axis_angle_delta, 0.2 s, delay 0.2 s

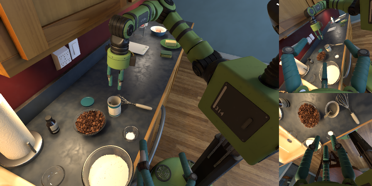R 421 -318 1188, 11 3 -99, -76 -65 -10, 35. L 449 48 1300, -33 -94 -7, -94 33 0, 102. Camera 557 161 1617, -33 -64 -69, -92 39 7

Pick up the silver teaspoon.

right position: 3.2 -2.8 -7.8; rotation: -0.40 0.50 -0.77 28.0
left position: 0.0 0.0 0.0; rotation: -0.26 0.42 -0.87 0.1
